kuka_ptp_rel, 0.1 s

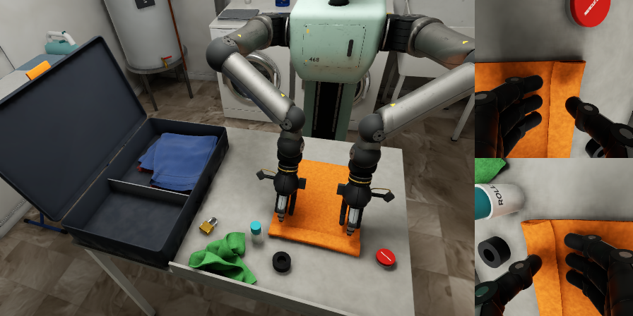R joints 103 13 -120 90 -58 -10 -14, 633 -57 54, 39 -1 -92, -92 -1 -39, 25, tips 0 -22 145, 23 20 147, 0 20 146, -23 20 146. L joints 103 27 -120 97 -57 -13 -21, 629 145 56, 39 0 -92, 92 0 39, 24, tips 0 22 145, 23 -21 146, 0 -20 146, -23 -20 146. Torso joints 686. Base. Camera 1171 62 853, -65 -30 -70, -32 94 -10

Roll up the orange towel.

R: PTP_REL {A1 0.20, A2 0.16, A3 0.09, A4 0.65, A5 -0.18, A6 -0.27, A7 0.40}
R: GRIP(24.9)
L: PTP_REL {A1 0.21, A2 0.21, A3 0.05, A4 0.65, A5 -0.16, A6 -0.27, A7 0.36}
L: GRIP(23.7)
SET_base({forward 11.4, left 0.0, turn_left 0.00})
